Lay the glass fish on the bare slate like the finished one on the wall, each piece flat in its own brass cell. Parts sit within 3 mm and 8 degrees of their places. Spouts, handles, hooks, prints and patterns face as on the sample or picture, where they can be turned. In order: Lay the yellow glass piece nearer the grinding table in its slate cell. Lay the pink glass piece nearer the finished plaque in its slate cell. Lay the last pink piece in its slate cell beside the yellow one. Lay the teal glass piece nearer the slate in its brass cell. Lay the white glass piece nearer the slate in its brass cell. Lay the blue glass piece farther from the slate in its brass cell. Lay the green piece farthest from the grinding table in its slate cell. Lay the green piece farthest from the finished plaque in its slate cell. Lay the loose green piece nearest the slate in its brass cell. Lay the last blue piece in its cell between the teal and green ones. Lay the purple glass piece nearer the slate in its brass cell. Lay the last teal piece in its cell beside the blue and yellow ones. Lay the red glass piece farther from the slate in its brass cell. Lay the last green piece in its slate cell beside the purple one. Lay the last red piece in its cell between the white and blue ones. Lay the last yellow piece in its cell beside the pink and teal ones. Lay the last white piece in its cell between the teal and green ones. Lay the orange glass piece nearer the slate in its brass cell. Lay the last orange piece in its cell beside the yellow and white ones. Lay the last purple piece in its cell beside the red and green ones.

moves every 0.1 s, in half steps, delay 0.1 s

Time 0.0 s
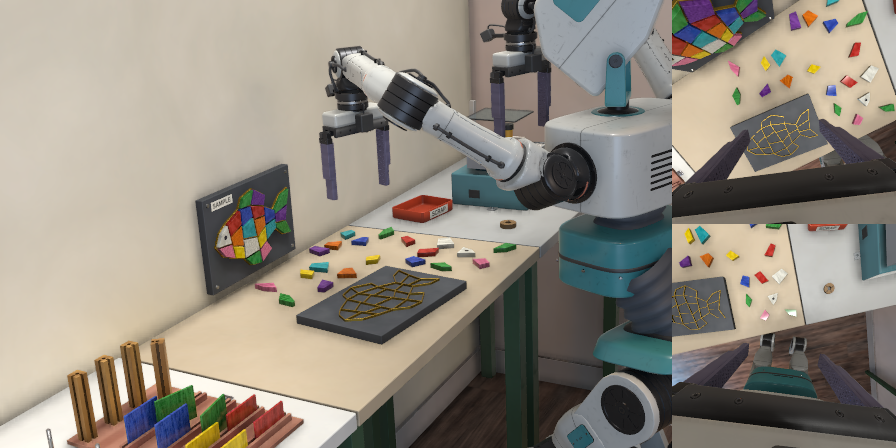C518 R591617751500600500580500561128e657563784 L500636723500600500579500561128e523578652

hold
R500496500 L500496500
R500486500e500486500 L500486500e500486500
R500472500e500470500 L500470500e500470500
R500460500e500460500 L500458500e500460500
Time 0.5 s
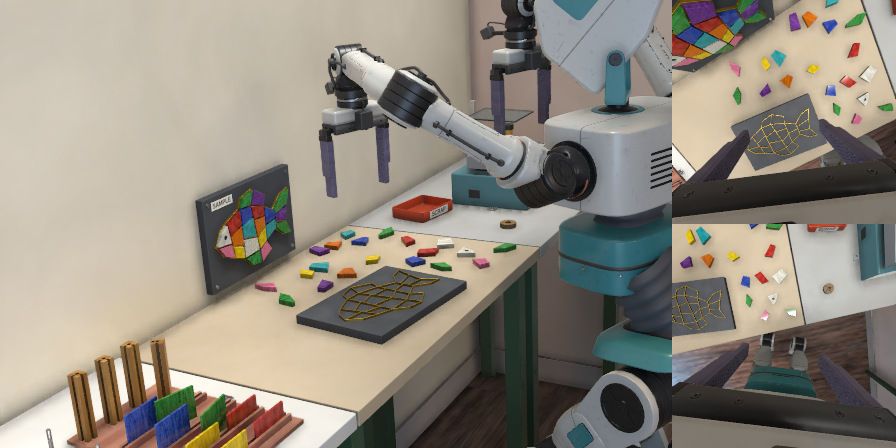C518 R591614751500600500580500561128e657560784 L500633723500600500579500561128e523575652

R500450500e499458498 L500450500e503456501
R500450500e499458498 L500450500e503456501
R500456500e499458498 L500458500e500458500
R500460500e500458500 L500462500e500460500
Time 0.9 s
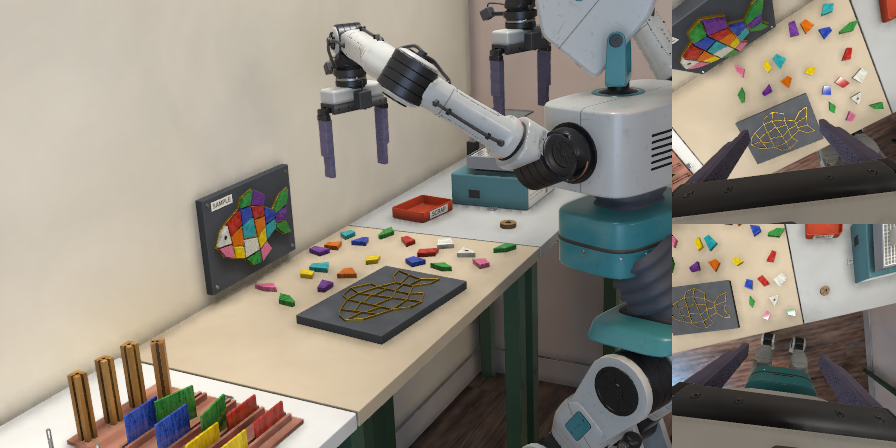C518 R591603751500600500580500561128e657551783 L500622723500600500580500561128e524565652

R500462500e500460500 L500462500e500460500
R500462500e500460500 L500462500e500460500
R500460500e500460500 L500458500e500460500
R500460500e500460500 L500460500e500460500
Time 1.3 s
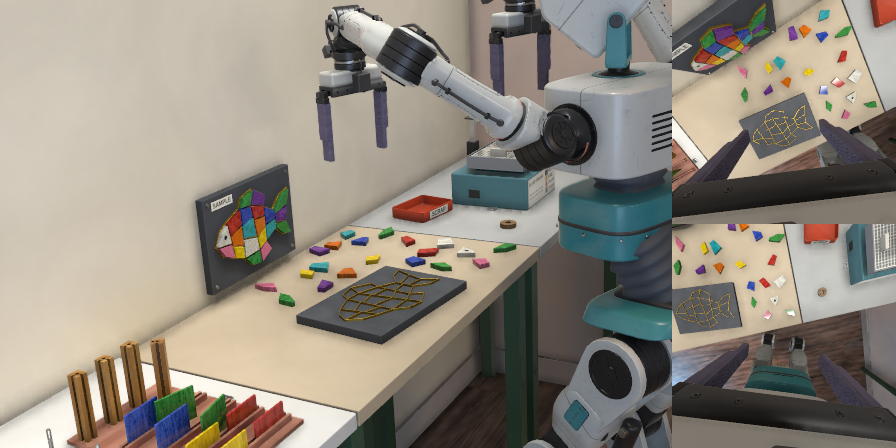C518 R591595751500600500580500561128e657542783 L500613723500600500580500561128e524556652

R500462500e500460500 L500464500e500462500
R500462500e500460500 L500462500e500462500
R500464500e499462503 L500462500e500462500
R500472500e500462504 L500472500e497464499
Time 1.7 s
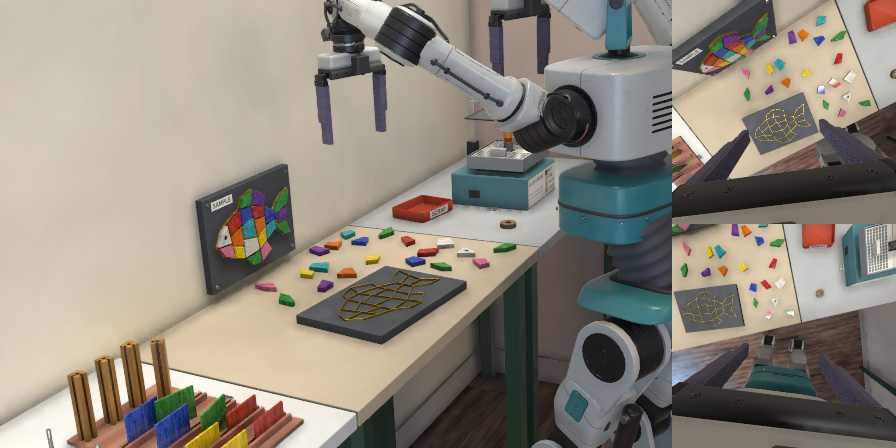C518 R591586751500600500580500561128e657533783 L500604723500600500580500561128e524548652

R500484500e502474504 L500486500e497476497
hold
hold
hold
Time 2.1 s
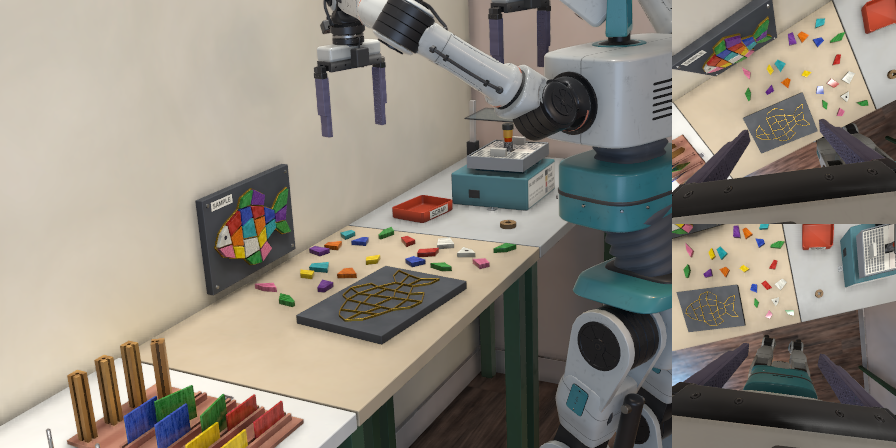C518 R591584751500600500580500561128e657530784 L500603723500600500579500561128e523545652

hold
E498500
E487502
E474504
E470505
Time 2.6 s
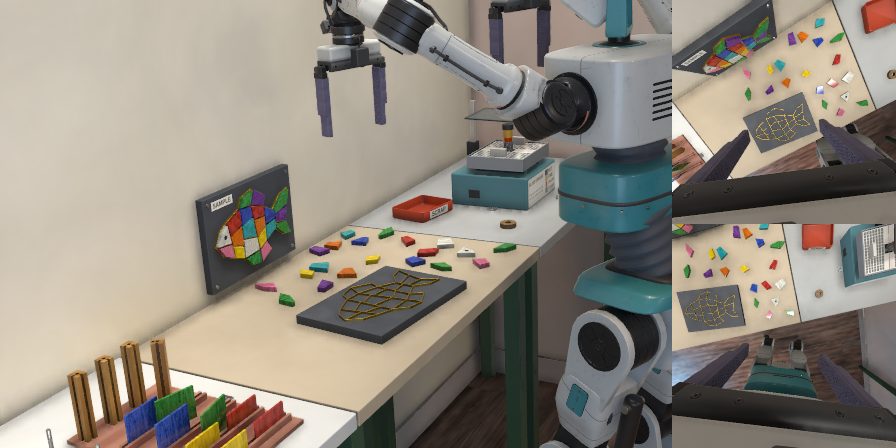C518 R591584751500600500580500561128e657530784 L500603723500600500579500561128e523545652

hold
hold
hold
hold
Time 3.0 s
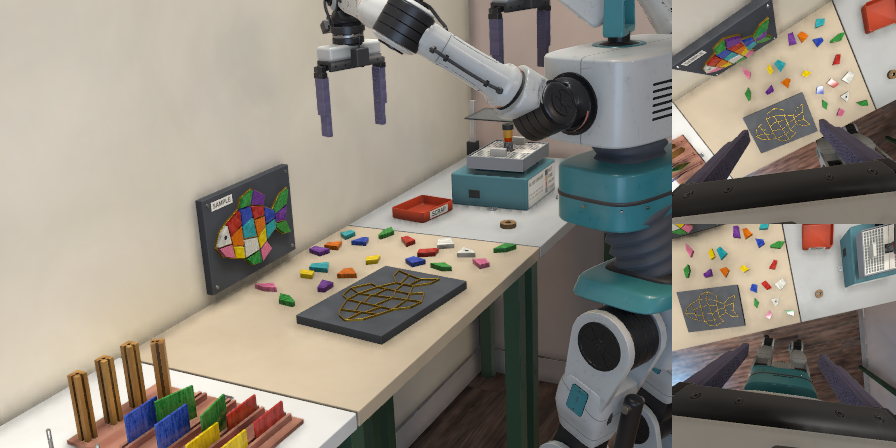C518 R591584751500600500580500561128e657530784 L500603723500600500579500561128e523545652

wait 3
B500500501
B499500506
B497500513
B495500522
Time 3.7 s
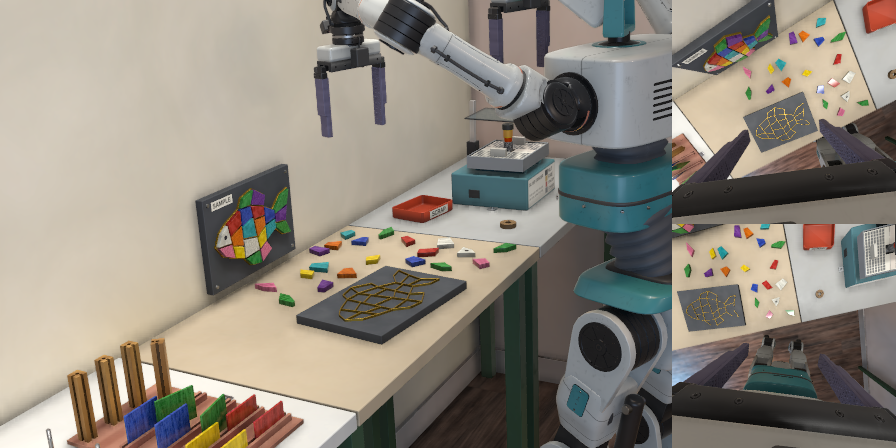C518 R590584749500600500578500563128e656530784 L499603718500600500578500563128e524545649

B493500530
R499500498 L499500498 B491500537
R499500498 L499500498 B489499544
B488499551
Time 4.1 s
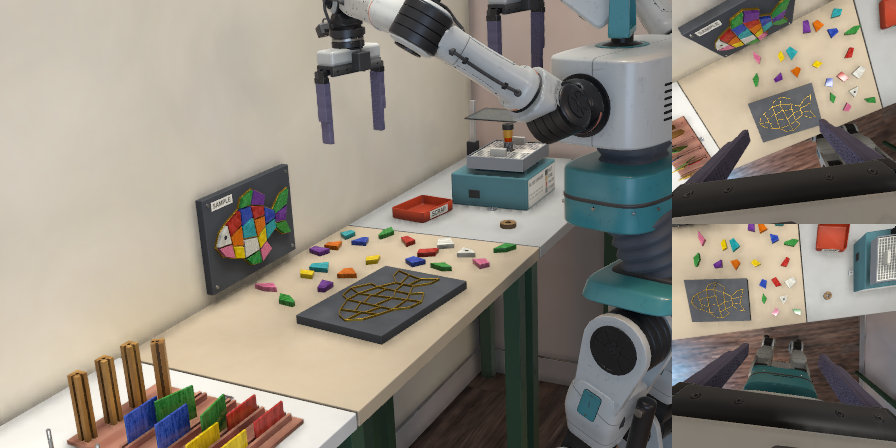C518 R586584739500600500570500572128e648530782 L500603698500600500570500572128e532545634

L501498497 B487499557
B486500563
B484499568
L501500498 B483499572
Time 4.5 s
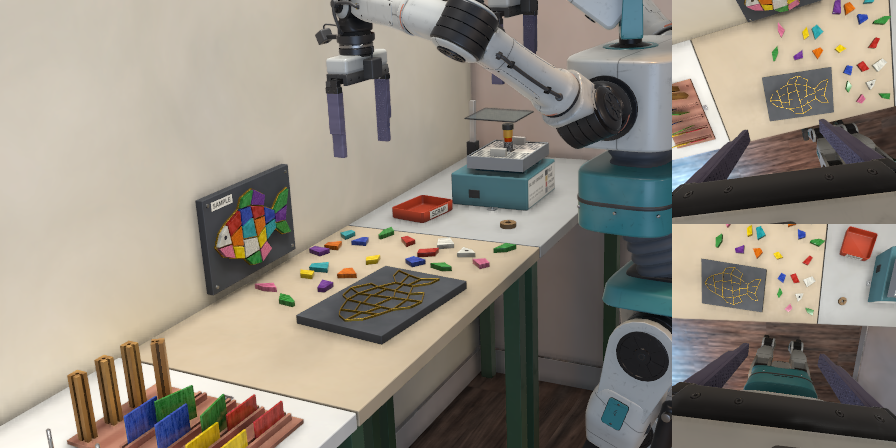C518 R582584723501600500555499584128e635530777 L506603665500600500554500584128e550545610

B483499575
B482499578
B481498581
R500500498 B481498582
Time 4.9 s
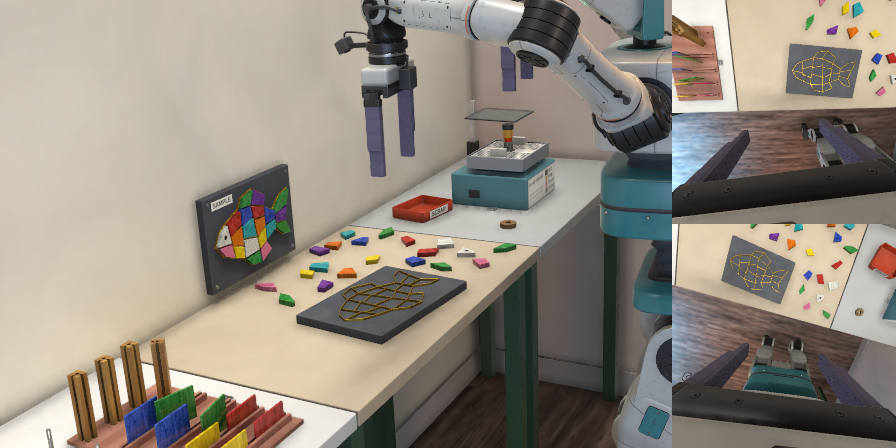C518 R582584702500600500533499594128e621530768 L523603628500600500533500594128e578545585

B481498583
L500500500 B481499583
B481499582
B482499579
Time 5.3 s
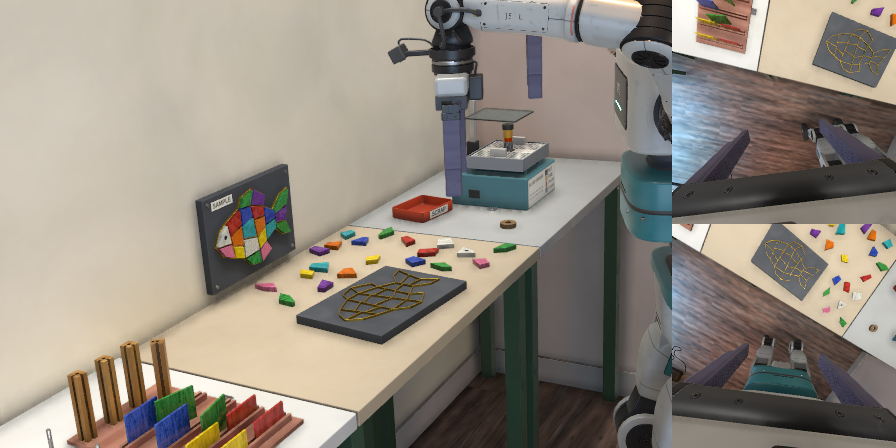C518 R588584681500600501508499600128e609530754 L549603595500600500508500600128e613545566

B482499577
B483499574
B484499570
B485499565
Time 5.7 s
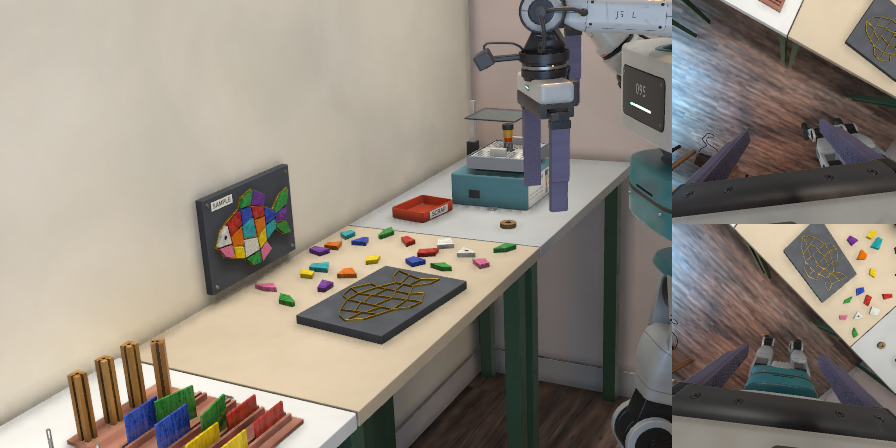C518 R597584665500600501486499599128e601530740 L578603571500600500486500599128e647545558

R499500502 L499500502 B486499560
B488499554
L499500502 B489499547
R499500502 L497500500 B491500540
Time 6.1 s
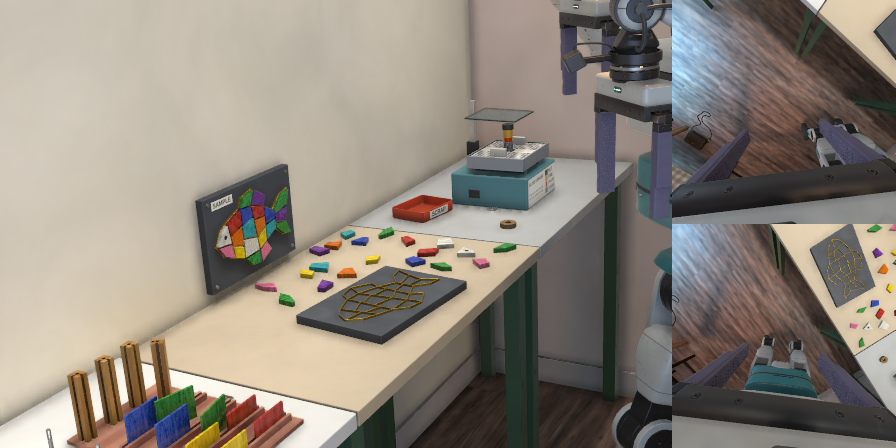C518 R605584655500600501471499596128e598530729 L601603560500600500471500596128e673545557

B492500533
L499500501 B494500526
L499500501 B496500518
R499500501 L496500501 B498500510
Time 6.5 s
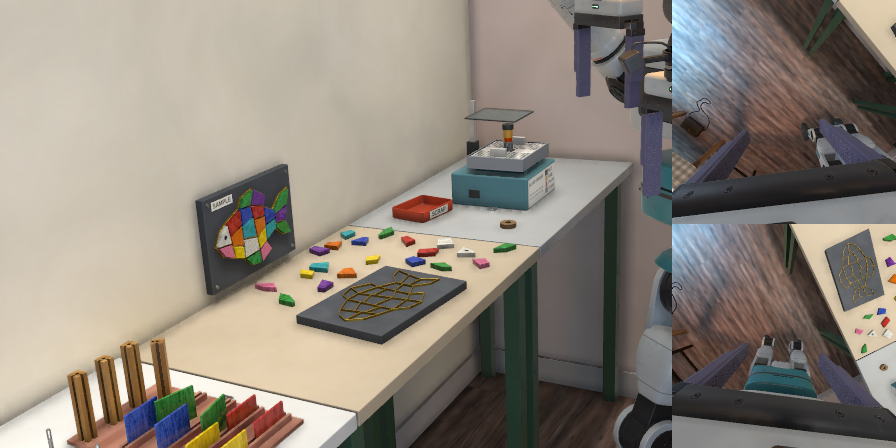C518 R610584651500600500464500593128e597530724 L612603555500600500464500593128e686545558

B502500503
B510500499
B522500499
B534500500
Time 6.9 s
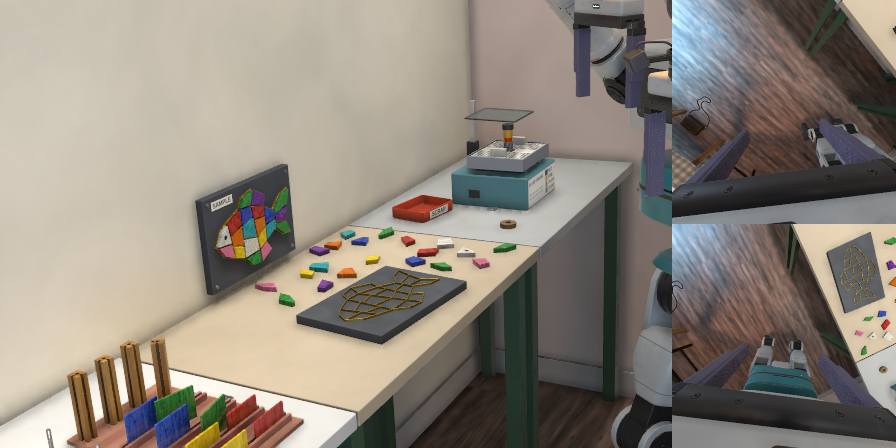C518 R604584649500600500464500593128e593530722 L606603553499600500464500593128e682545557

B545500500
B553500500
B559500500
B563500500
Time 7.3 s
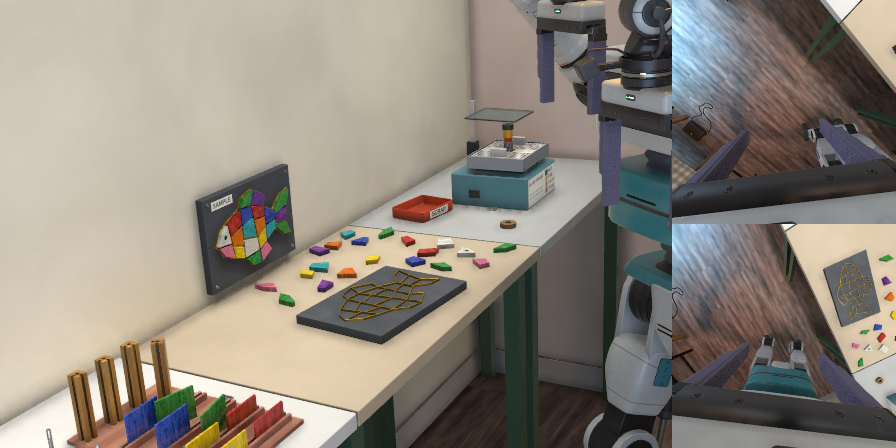C518 R582584640500600500464500593128e572530714 L584603545500600500464500593128e661545549

B564500499
L500500500 B563500499
B560500500
B554500500
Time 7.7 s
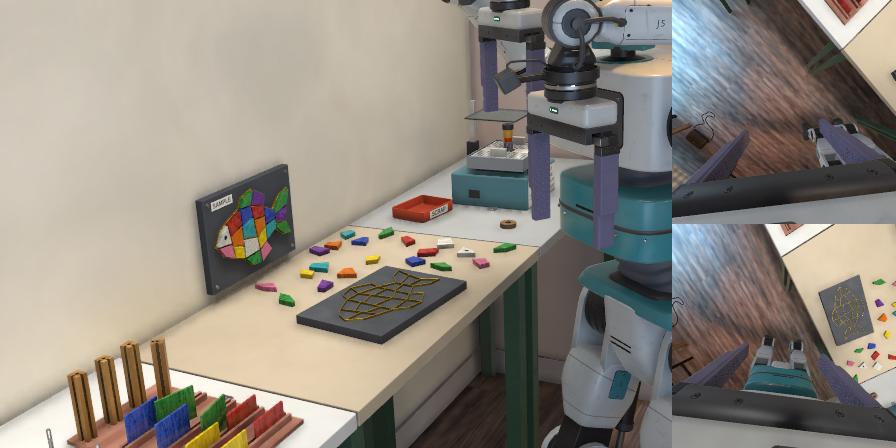C518 R556584630500600500464500593128e546530704 L558603535500600500464500593128e635545539

B546500500
B537500500
B526500500
B513500500
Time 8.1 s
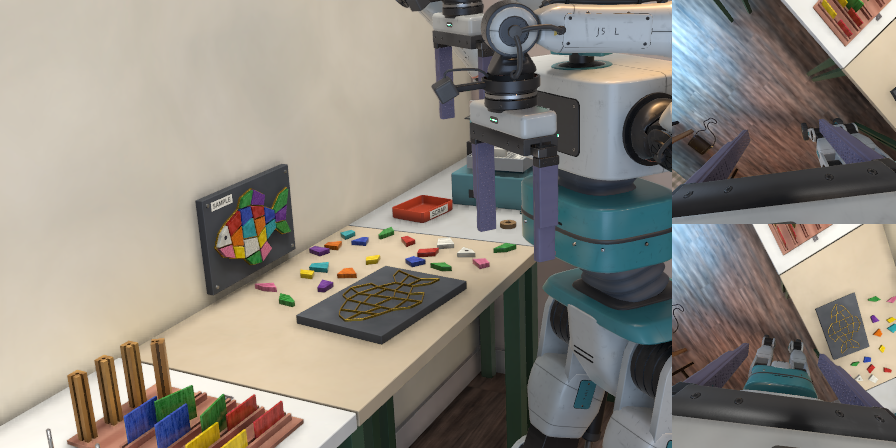C518 R543584625500600501464500593128e530530698 L545603530500600500464500593128e620545533

B504500497
B501500490
B503500480
R496502501 B506500470
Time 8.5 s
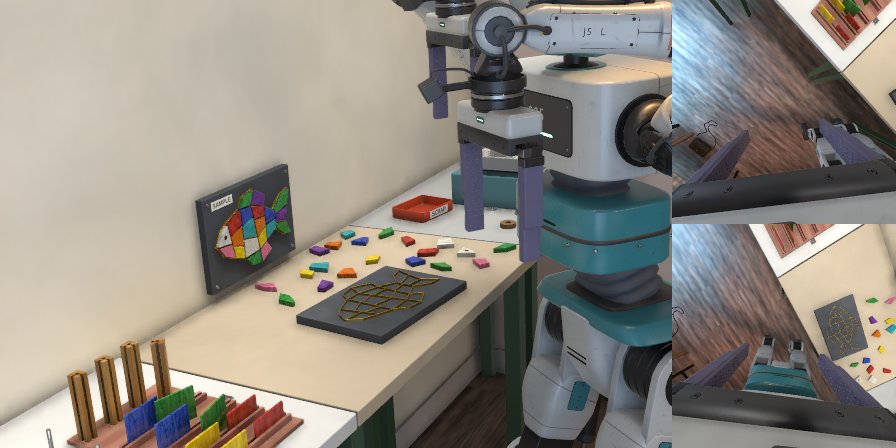C518 R541584627500600500468500595128e530530700 L538603532500600500468500595128e615545532

L494502500 B509499460
R499500501 B511499451
B512499442
L499500502 B513500435
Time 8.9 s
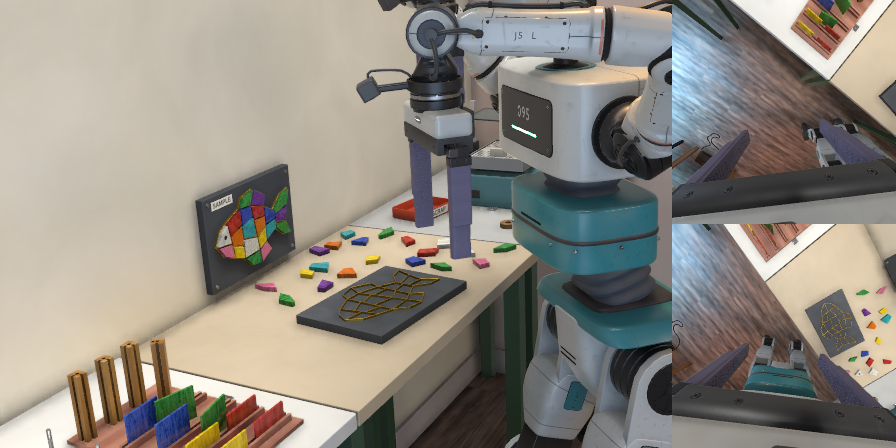C518 R532584638500600500484500599128e533530710 L515603544500600500483500599128e592545532

L499500502 B514500430
R499500502 B515499426
B515498423
B515499421
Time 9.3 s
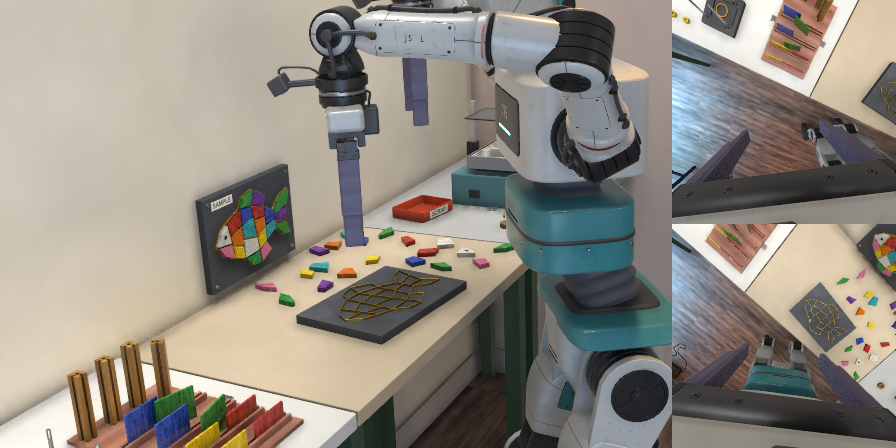C518 R523584655500600500506500600128e541530725 L485603568500600500506500600128e559545538

B515499421
B516499422
B515499425
B514499429
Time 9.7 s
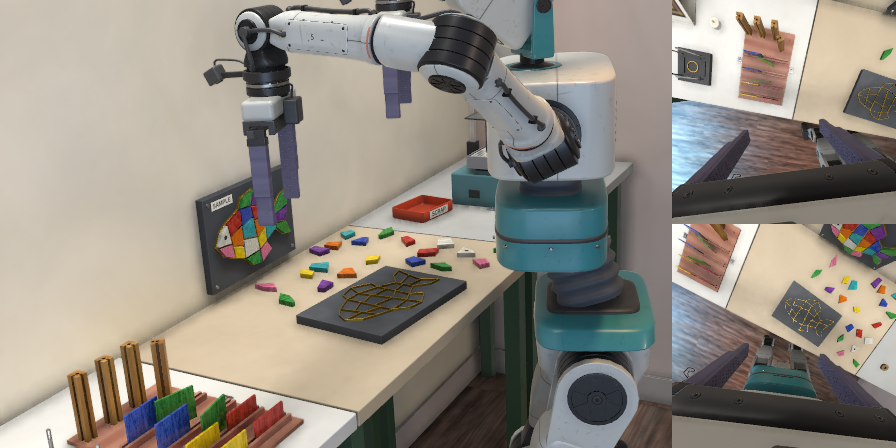C518 R519584672500600500527500596128e552530738 L464603594500600500527500596128e525544552

B513499434
B512499440
B510499448
R500500498 B508500457
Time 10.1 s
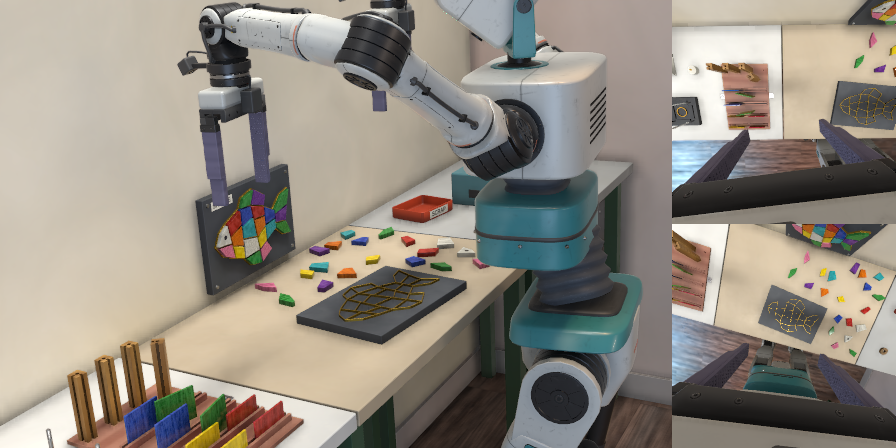C518 R519584687500600500544500590128e563530746 L450603621500600500544500590128e503544569

L502498498 B507500467
B505500477
L500500498 B503500487
L500500496
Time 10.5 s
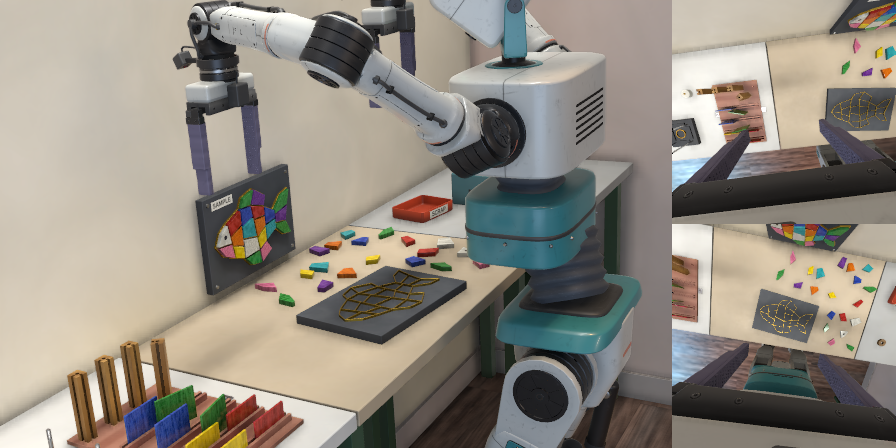C518 R519584694500600500551500586128e568530749 L446603633500600500551500586128e494545576

L502500496
R500500498
hold
hold
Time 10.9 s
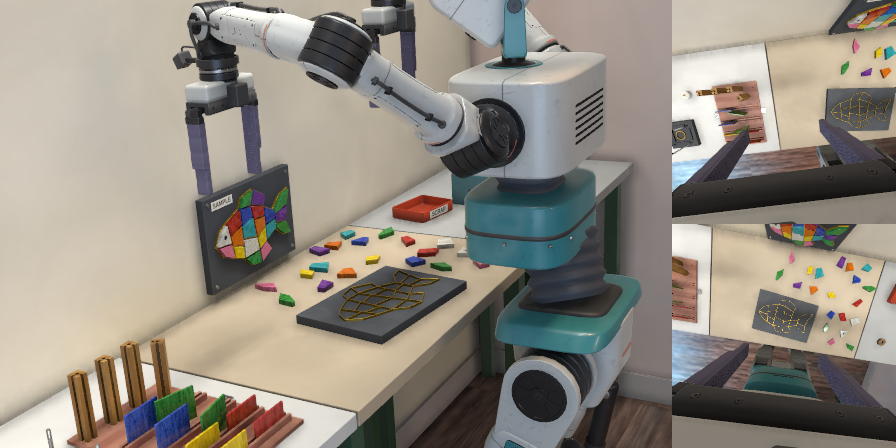C518 R519584693500600500551500586128e568530749 L446603632500600500551500586128e494545576

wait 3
L500498498
L502496496
L501494494502498502500
L503490492502498504500
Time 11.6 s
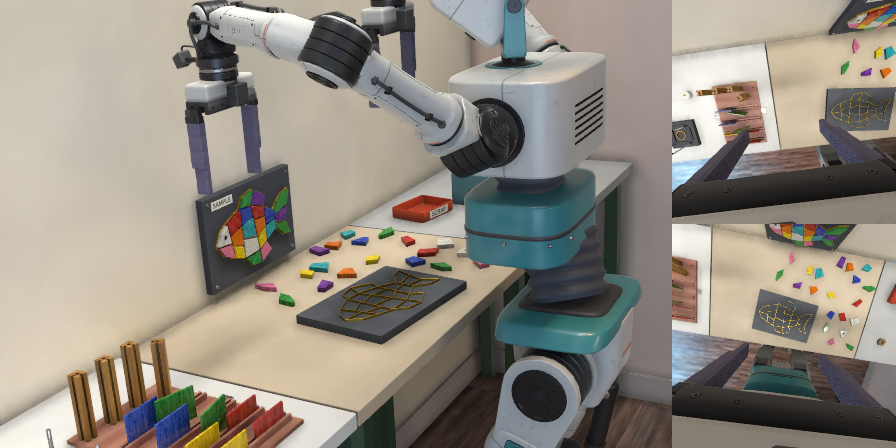C518 R519584693500600500551500586128e568530749 L446603632500600500550500586128e495545575

L503488488502498504500
L504486485504498504500
L504484483505498506500
L506480481505498506500
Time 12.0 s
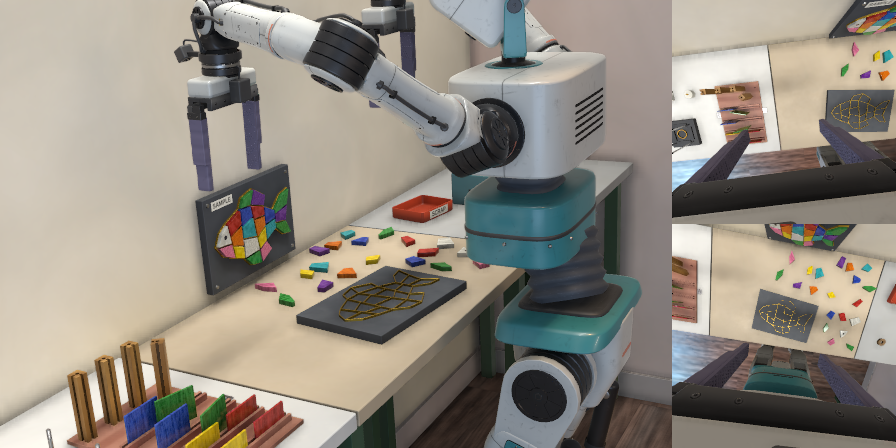C518 R519584693500600500551500586128e568530749 L447599629496600504549499587128e498546570

L508480481505498506500
L510480479507498505500e521510469
L509478477507498507500e524512467
L511478477509498509500e522518465
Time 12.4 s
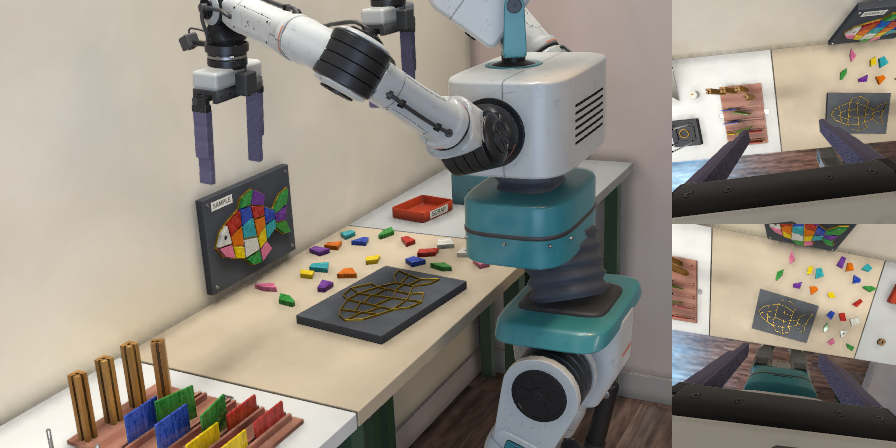C518 R519584693500600500551500586128e568530749 L448595625492599508548497588128e502549564

L514478478509498509500e522524465
L514478480509500509500e520528465
L514482480509502509500e518530468
L508490479507504511500e518534468
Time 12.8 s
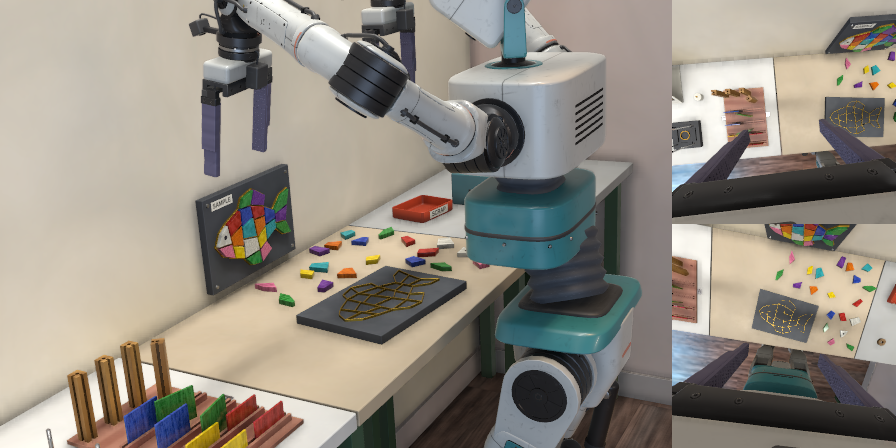C518 R519584693500600500551500586128e568530749 L451590619483597516548494588128e506555556

L498504480504512516500e517536470
L482524480494524521500e515532474
L467542480485536524500e512524483
L460556480476544523500e511516487
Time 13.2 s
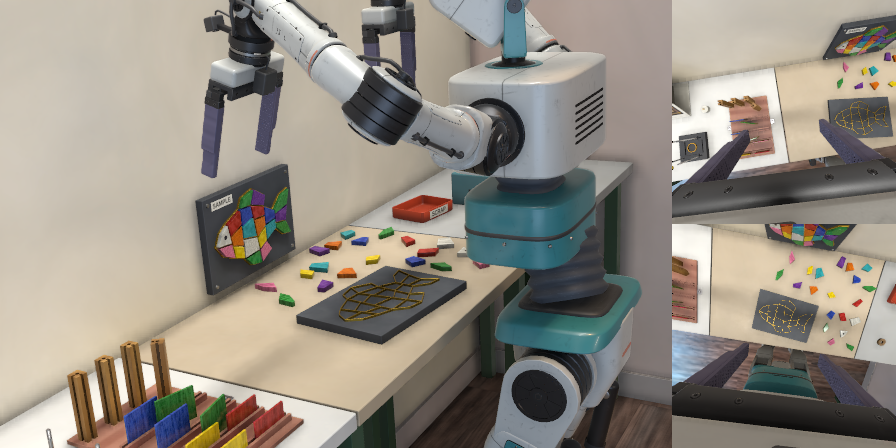C518 R519584693500600500551500586128e568530749 L448595615472594517562505578128e510562550

L460562482472548523500e509514489
L464564482470550524500e509514489
L468564486470554522500e509516489
L471566491468560520500e509516489
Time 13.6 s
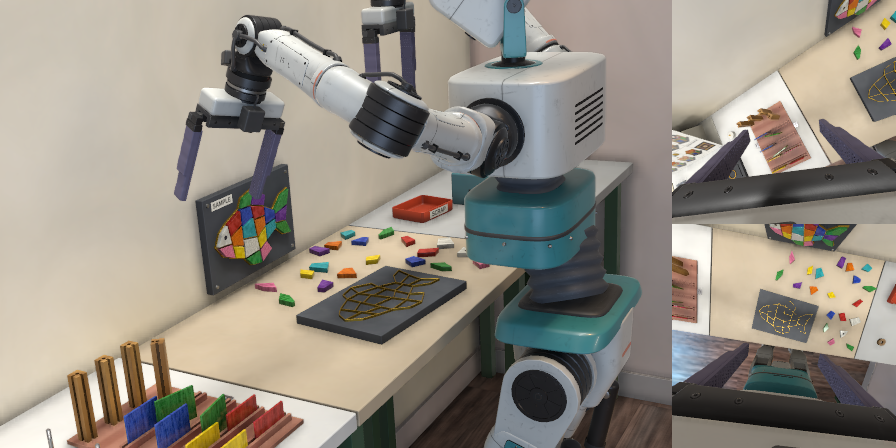C518 R519584693500600500551500586128e568530749 L441607612462592510582528551128e511566548

L475566495466564520500e507518491
L482566502466566520500
L491566509466568520500e507520491
L498568516466572518500e507520491
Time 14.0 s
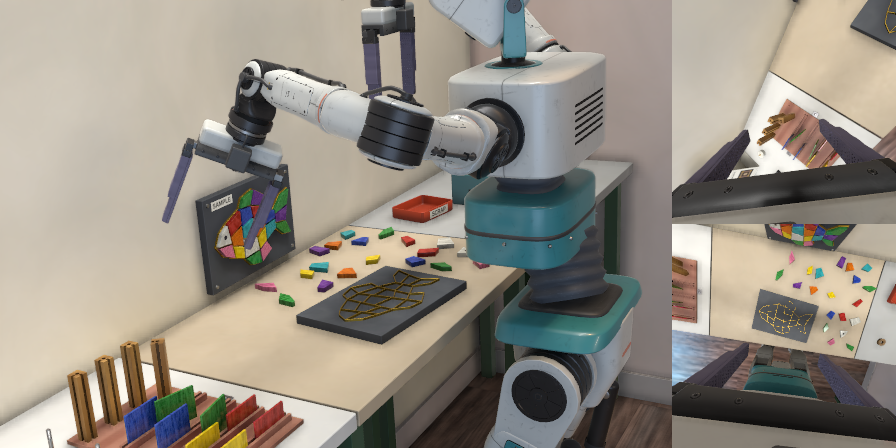C518 R519584693500600500551500586128e568530749 L436623612452587508587549491128e513570546

L505566526466576518500e507520491
L512562537466580520500e505522491
L506550554467584530500e501524494
L479518581475588547500e496532496
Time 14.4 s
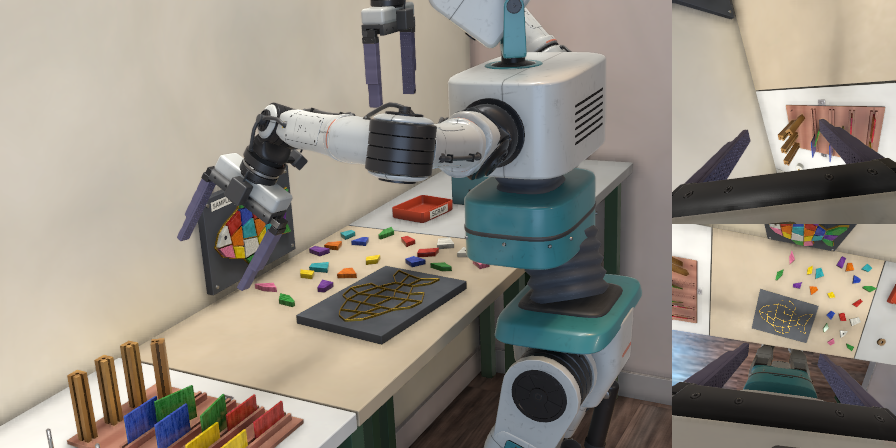C518 R519584693500600500551500586128e568530749 L437636620445581518554552433128e514575544

L450472606485586562500e488534499
L441432619494578573500e482530504
L454410622497572579500e479528508
L480402621497570579500e479530506
